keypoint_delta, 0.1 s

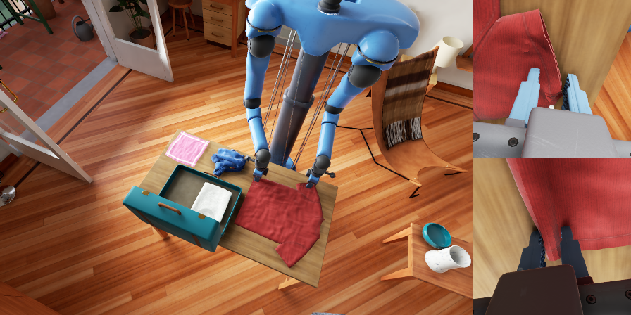R 179 1296 662, -2 100 -6, -39 -6 -92, 22. L 486 1295 629, -2 100 -6, 38 7 92, 30. Base. Camera 1310, 4 85 53, 100 -4 0

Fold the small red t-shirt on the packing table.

R499501497498501495502501504 L498502496497500492504501507 B500500500
